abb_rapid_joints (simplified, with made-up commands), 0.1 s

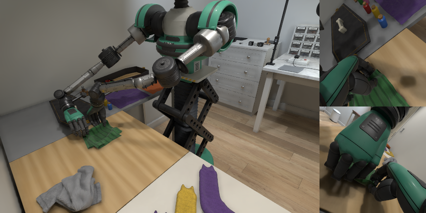R joints 56 25 -59 31 120 -76 -107, 544 -178 783, 1 33 -94, 2 94 33, 0, tips 16 45 121, 21 59 125, 4 60 124, -13 57 121, -28 59 109. L joints 64 -11 -86 46 75 -59 -36, 445 -169 784, 0 27 -96, 1 96 27, 0, tips 16 -44 122, 21 -59 124, 4 -58 124, -12 -56 122, -28 -57 109. Torso joints 303. Base. Camera 772 616 1330, -59 -63 -50, -71 70 -5
T_ROB_R: MoveAbsJ [56.3,25.4,-58.6,30.7,120.5,-75.7,-107.1], v10, fine, tool0;
T_ROB_R: g_MoveTo 0.0;
T_ROB_R: Set_thumb [16.1,44.9,121.2];
T_ROB_R: Set_index [21.0,59.3,124.8];
T_ROB_R: Set_middle [3.9,60.0,123.9];
T_ROB_R: Set_ring [-12.6,56.6,121.4];
T_ROB_R: Set_little [-27.6,58.7,108.9];
T_ROB_L: MoveAbsJ [64.5,-10.7,-86.4,46.3,75.2,-58.8,-36.0], v10, fine, tool0;
T_ROB_L: g_MoveTo 0.1;
T_ROB_L: Set_thumb [16.3,-43.5,121.6];
T_ROB_L: Set_index [20.8,-59.1,124.4];
T_ROB_L: Set_middle [3.7,-58.2,124.3];
T_ROB_L: Set_ring [-12.5,-56.0,121.6];
T_ROB_L: Set_little [-27.6,-57.3,109.3];
Set_torso [303.0];
Set_base [0.0,0.0,0.0];

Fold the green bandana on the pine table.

T_ROB_R: MoveAbsJ [56.4,25.4,-58.7,30.6,120.4,-75.7,-107.1], v10, fine, tool0;
T_ROB_R: Set_thumb [16.0,50.9,119.2];
T_ROB_R: Set_index [20.6,52.3,122.4];
T_ROB_R: Set_middle [4.0,58.8,123.7];
T_ROB_R: Set_ring [-12.6,56.5,121.4];
T_ROB_R: Set_little [-27.5,58.7,108.9];
T_ROB_L: MoveAbsJ [64.5,-10.6,-86.4,46.5,75.2,-58.8,-35.9], v10, fine, tool0;
T_ROB_L: g_MoveTo 0.5;
T_ROB_L: Set_thumb [16.3,-50.5,118.6];
T_ROB_L: Set_index [20.4,-52.4,122.2];
T_ROB_L: Set_middle [3.9,-56.9,123.8];
T_ROB_L: Set_ring [-12.5,-55.9,121.6];
T_ROB_L: Set_little [-27.6,-58.3,109.3];
Set_base [0.1,-0.1,0.0];
